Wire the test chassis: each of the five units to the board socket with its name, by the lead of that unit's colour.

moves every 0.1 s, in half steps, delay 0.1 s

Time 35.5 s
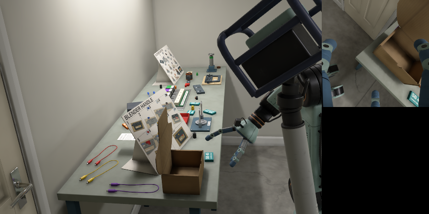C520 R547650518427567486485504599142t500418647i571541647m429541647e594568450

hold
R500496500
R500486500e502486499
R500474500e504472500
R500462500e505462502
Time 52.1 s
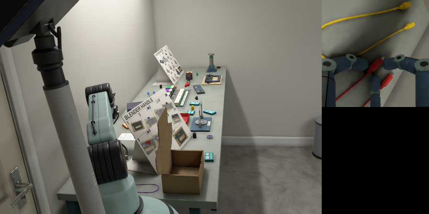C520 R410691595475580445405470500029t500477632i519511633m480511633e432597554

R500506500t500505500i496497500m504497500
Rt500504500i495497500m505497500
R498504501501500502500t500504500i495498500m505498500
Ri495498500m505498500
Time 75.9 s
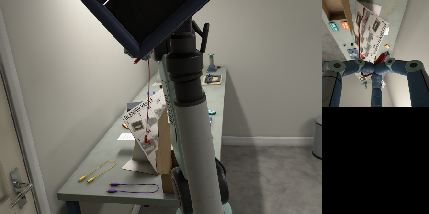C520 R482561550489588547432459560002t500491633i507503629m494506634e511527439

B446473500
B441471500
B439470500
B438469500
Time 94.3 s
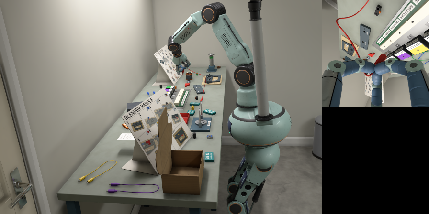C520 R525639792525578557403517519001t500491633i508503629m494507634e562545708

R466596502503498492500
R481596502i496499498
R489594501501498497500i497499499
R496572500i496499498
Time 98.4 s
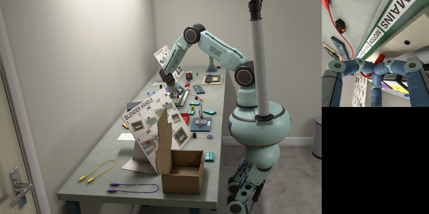C520 R517679793529574561404523518001t500491633i506502629m494507634e543567719

hold
hold
R500510496
hold
R499510503
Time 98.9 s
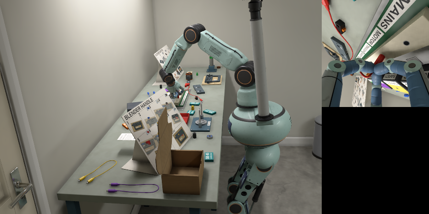C520 R517679793529574561404523518001t500491633i506502629m493507634e543567719

R500510509
R501506506
R499502503
R501500502
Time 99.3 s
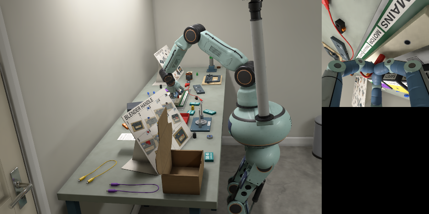C520 R517679793529574560404523518001t500491633i506502629m494507634e543567719

R501496502
hold
Rt500512491i491496493m515488485
Rt500507494i495498496m510491489
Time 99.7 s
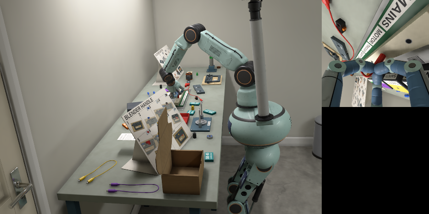C520 R517679793529574560404523518000t500491633i506503630m494507635e544567719

Rt500498497i503503500m499497495
Rt500491500i508506503m491502498
Rt500490500i509506503m490502498
Rt500491501m489503500
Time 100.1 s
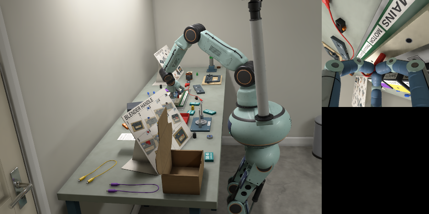C520 R517679793529574560404523518008t500487632i510506631m491507632e544567719

Rt500497500m495501501
hold
Rt500501500
Rm501500500
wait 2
R500486500t500495500i504503500m496503500
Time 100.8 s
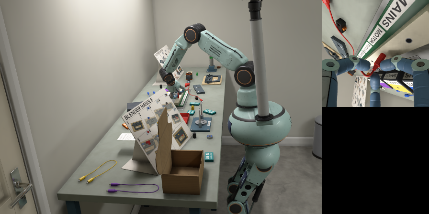C520 R517679793529574560404523518020t500482633i516509632m484509633e544567719

R500470500
R500462500m496502500
R502458499
R504446498498502501500
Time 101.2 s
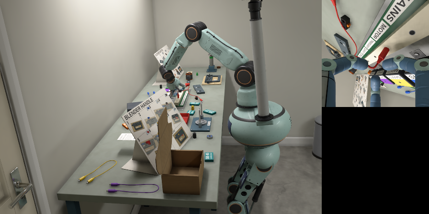C520 R517673793529574560404523518029t500477633i519511632m481511633e546564718

R509434500495506504500
R522442501489514509500
R535462499482522513500
R539488500478526514500
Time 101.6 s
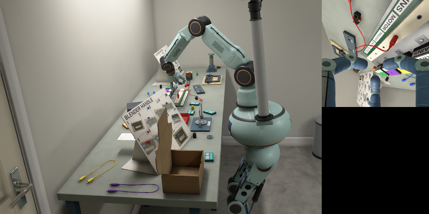C520 R520661793529578556405520522030t500477633i520512633m480511633e552556715

R539508500478526514500
R539520500478526514500
R539522498476528511500
R537522499476528509500
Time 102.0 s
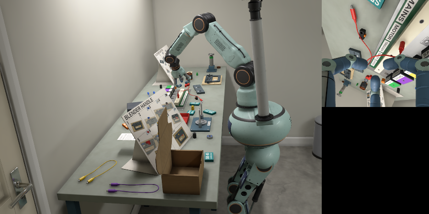C520 R529662792529590534409514540030t500477633i520512633m480511633e558554720

R535522499477528506500
R533518500476528505500
R532516498475530503500
R532514498475530503500
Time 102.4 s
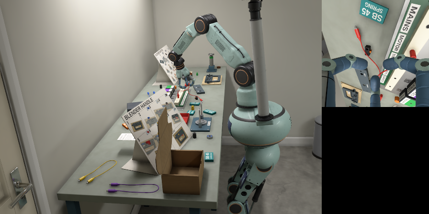C520 R536666791529595514418518554030t500477633i520512633m480511633e560556726

R530512499476528500500
R527508501475528498500
R524504500474528496500
R522502501473526495500
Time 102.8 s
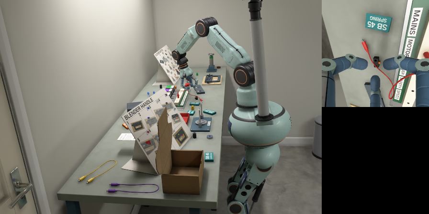C520 R542669790529595490431528566030t500477633i520512633m480511633e563562734

R522502499474526492500
R520506500473526490500
R520510500473526490500
R518526501475524489500
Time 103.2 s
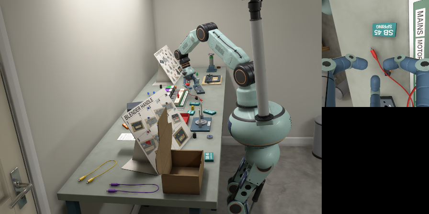C520 R547669789529588463449547572030t500477633i520512633m480511633e564574745

R515542500477520488500
R509548500485512491500
R503544501494506496500
R502526499
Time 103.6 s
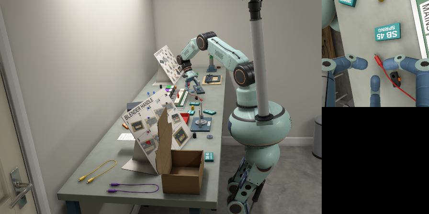C520 R550676788529580448461560570030t500477633i520512633m480511633e564585751

R500508500
hold
hold
R513510499
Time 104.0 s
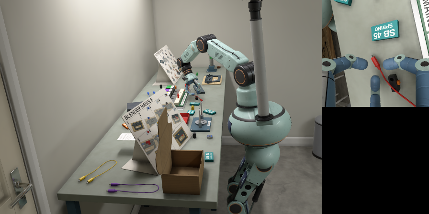C520 R550680788529580447462560570030t500477633i520512633m480511633e564588752

R523520498500498500500
R527528496500496500500
R525536497500496500500
R519536498
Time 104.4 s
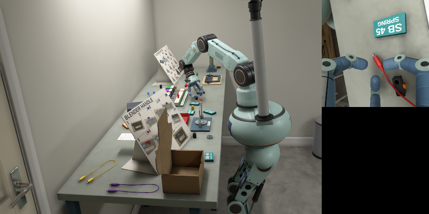C520 R554684788530580448460560569030t500477633i520512633m480511633e565588753

R511532499
R503524501
R500516500
hold
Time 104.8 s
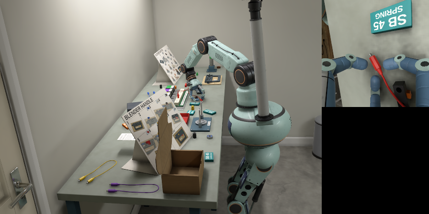C520 R556691788531580448460560569030t500477633i520512633m480511633e566591754

hold
hold
R500500500
R500502500
R500504500
R500500500
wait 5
Rt500502500i500500501m501500500
R500502500t500506500i496498500m504498500
R502504499
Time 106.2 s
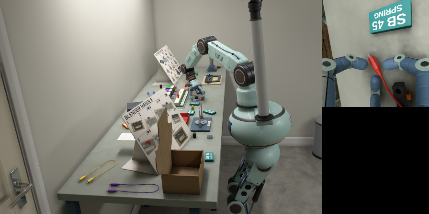C520 R556691787530580448460560569030t500477633i520512632m480511632e566592754

R502506499i496497500m504498500
R502506499t500503500i496498500m504498500
Rt500503500i496498500m504498500
Rt500504500i495499500m504499500
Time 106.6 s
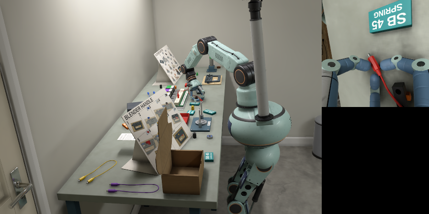C520 R557692788530580448460560569018t500483633i515508632m485508632e566592754

Rt500504500i496499500m504499500
Rt500499500i496499500m504499500
Ri496498500m504499500
Rt500500499i499500500m500501500
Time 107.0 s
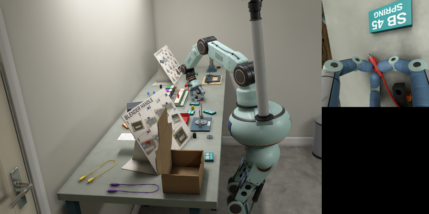C520 R557692787530580448460560569011t500486633i512506633m488506632e566592754

Rt500504498i496499497m504499497
Rt500506497i494498495m506498496
R502498499i493498495m507497496
R502494499t500504498i492497494m507497495
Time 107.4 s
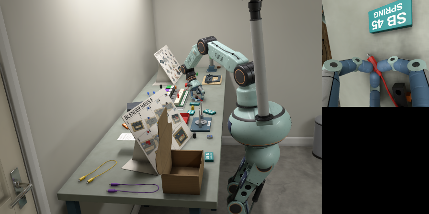C520 R557692787530580448460560569010t500487631i512505633m488505632e566592754

R500488500i491496494m508497495
R500484500i491496493m509498494
R500478500t500503500i492496495m508497495
R500476500t500503499
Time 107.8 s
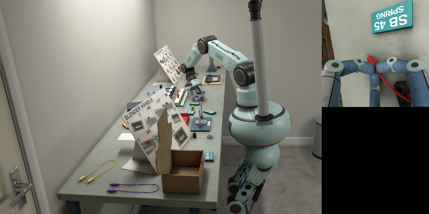C520 R557690787530580448460560569004t500491629i509504631m490504631e566590754

R500474500t500503499
R500474500t500503499i492497495m508497495
R500484500
hold
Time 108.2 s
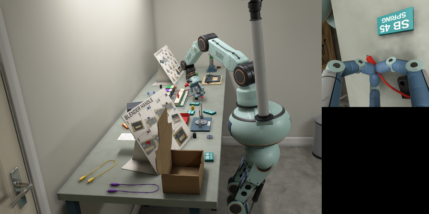C520 R557684787530580448460560569003t500492629i509504631m491504631e566587753

Rt500503499
Ri491497494m509496494
R500496500
R499480498
R497458499503500501500
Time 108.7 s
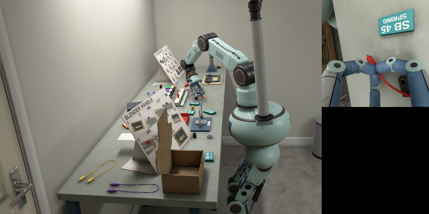C520 R557683787530580448460560569002t500493630i509504632m491504632e566586753

R491434495512504501500
R483420492521508502500
R475434489528512503500
R471458489529516502500
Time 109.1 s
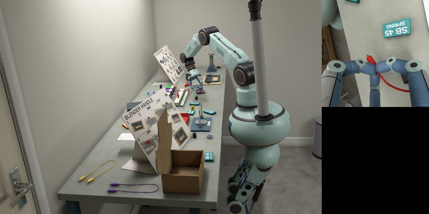C520 R555670787528584454461554575002t500493630i509504632m491504632e568574747

R466476489532516503500
R465488490533516505500
R461494487534518507500
R461496487531520506500
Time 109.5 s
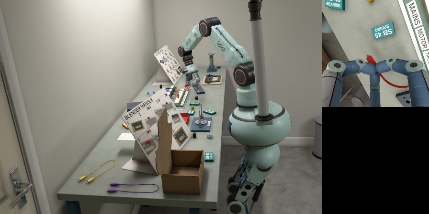C520 R547665785522594473470533590002t500493630i509504632m491504632e568560736

R457494487531520506500
R452492487532520507500
R445490486532520507500
R442488485529522506500
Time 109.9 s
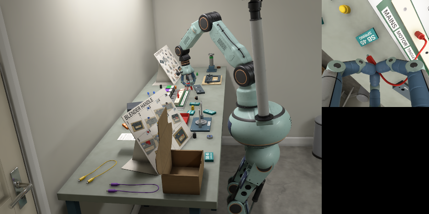C520 R536663783515599496485506599002t500493630i509504632m491504632e566551724

R440484484529522506500
R438482484527520507500
R434480482525520506500
R435480483522520505500
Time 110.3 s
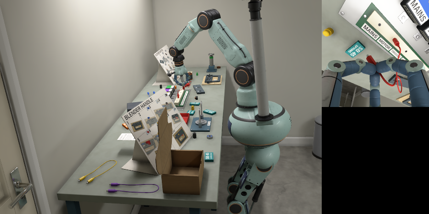C520 R525660780512598513499487599002t500493630i509504632m491504632e563549718

R431478483524520504500
R431478483524520504500
R428480482522520505500
R425484480522520505500
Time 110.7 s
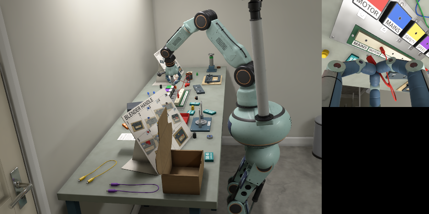C520 R510656777512595529514469594002t500493630i509504632m491504632e558549712

R419494478524522504500
R422512479524520504500
R433542482520516504500
R450566488514512502500
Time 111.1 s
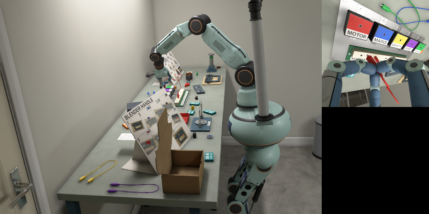C520 R491656773515588544531453583002t500493630i509504632m491504632e545558707

R473564495507508501500
R490548498
R498524501501500502500
hold
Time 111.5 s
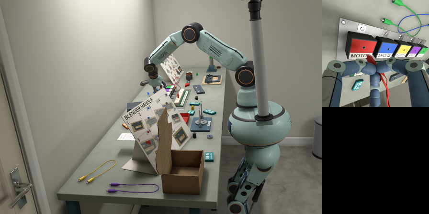C520 R486667772517586548535449579002t500493630i509504632m491504632e539565708

hold
R502500499
hold
R497506499
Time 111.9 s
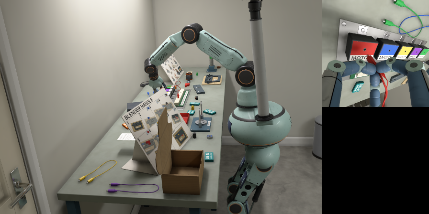C520 R486668772517586548535449579002t500493630i509504632m491504632e539565708

R493512499
R493516499
R496516500
R501514502
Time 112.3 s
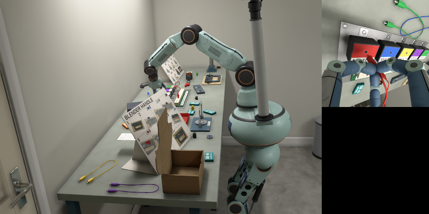C520 R485670772517586548535449579002t500493630i509504632m491504632e538567709

R506512504
R509512505
R507510506
R503510503
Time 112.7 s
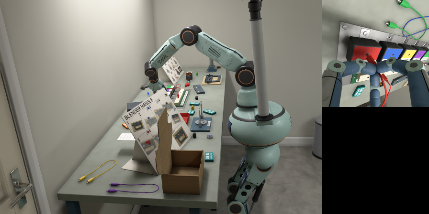C520 R486673773517586548535449579002t500493630i509504632m491504632e538568709

R500508500
R500506500
R500504500
hold
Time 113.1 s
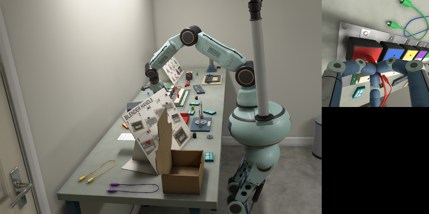C520 R486674773517586548535449579002t500493630i509504632m491504632e537568710

hold
R500508500t500504498i489495493m511495493
R497514499t500507495i485493488m515492488
R497516499t500508496i485492488
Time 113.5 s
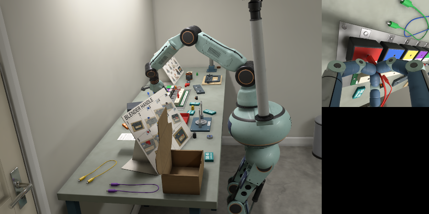C520 R486675773517586548535449579002t500493629i509504632m491505632e537569710

R497518499m516491487
R497516497t500507496i484491487
R494514496
R495508498
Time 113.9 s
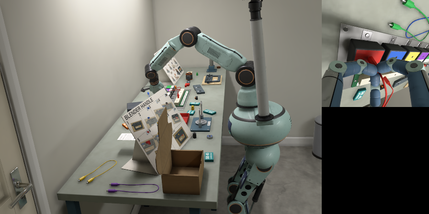C520 R486676773517586548535449579002t500495629i509505632m490505633e536570710

hold
hold
R500510500
R501514502
R498516501
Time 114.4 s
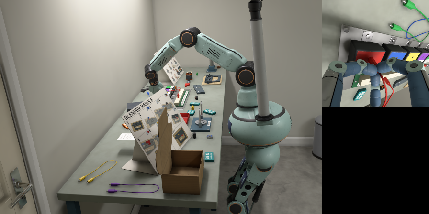C520 R486677773517586548535449579002t500495629i509505632m490506633e536570710

R495514498
hold
hold
R496510500
R498504501
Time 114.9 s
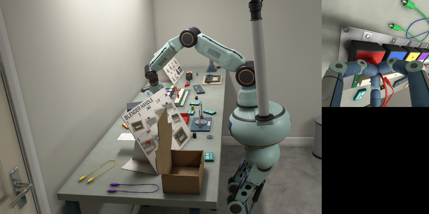C520 R486677773517586548535449579002t500495629i509506632m490506633e536570710

R498500501
R497498499
R497498499
Rm517491486
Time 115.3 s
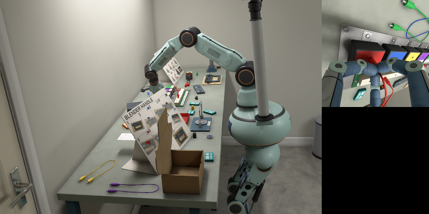C520 R486676773517586548535449579002t500495629i509505633m490505633e536570710

Rt500503498i489494490m512494490
Rt500494501i499500496m502499496
Rt500488503i506504499m495504499
Rt500487503i507505500m494505499
Rt500492503i508505502m493505501
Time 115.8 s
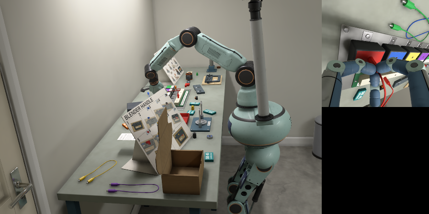C520 R485676773517586548535449579009t500487631i511506631m489506632e536570710

Rt500497501i504502501m496502501
Ri501501501
Rm500500501
Rm501500500
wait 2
R500486500t500495500i504502500m496502500
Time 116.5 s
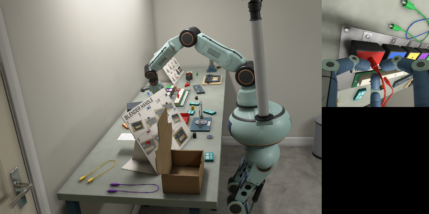C520 R485676773517586548535449579021t500482633i516509633m484509633e536570710

R500470500
R500462500t500496500
R501458497
R498444490498496501500
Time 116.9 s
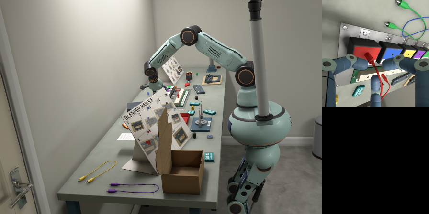C520 R485671773517586548535449579029t500477633i519511633m481511633e538567709

R495430480496492502500
R490432458490482502500
R482438438486472504500
R479454426485468505500
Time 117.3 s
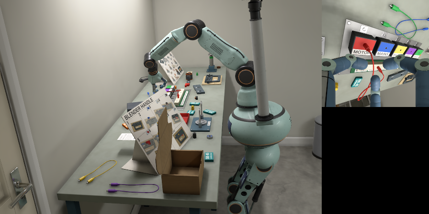C520 R484658768512588546530453583030t500477633i520511633m480511633e543558705

R479470421485466505500
R477482420485466507500
R478486422486466508500
R477490420486464508500
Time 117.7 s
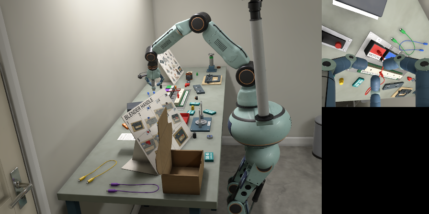C520 R479650751498593538510463592030t500477633i520511633m480511633e550549698

R477494420487464506500
R475498417487464506500
R474498415490464507500
R474500415490464507500
